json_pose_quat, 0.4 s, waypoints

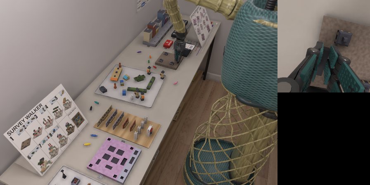R 502 -434 71, 0 0 -100, 98 -21 0, 13. Base. Camera 292 1290 1188, 23 -72 -66, -95 -30 1
{"arm": {"position": [0.502, -0.434, 0.071], "rotation": [0.001, -0.779, -0.627, 0.000], "gripper": 0.013}, "base": [0.000, 0.000, 0.000]}

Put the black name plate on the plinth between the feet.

{"arm": {"position": [0.499, -0.442, 0.055], "rotation": [-0.002, -0.757, -0.653, 0.001], "gripper": 0.000}}
